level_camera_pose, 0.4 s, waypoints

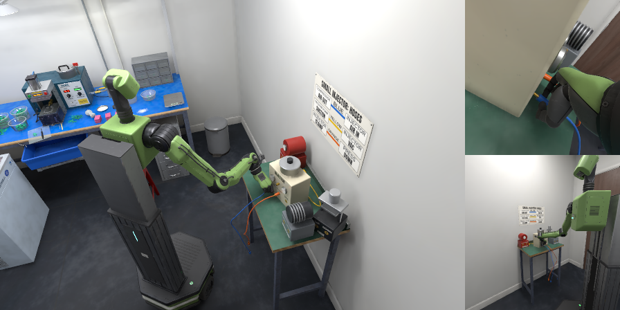R 113 1302 1184, 17 98 4, 51 -5 -86, 2, tips 17 34 106, 18 58 108, 7 45 62, -10 44 56. Base. Camera 2131, -5 65 76, 100 7 0
R528826546517598504551495414002t500500500i500500500m500500500r500500500 B500500500

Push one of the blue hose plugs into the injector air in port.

R529825547517598504551494414000t503522487i505479484
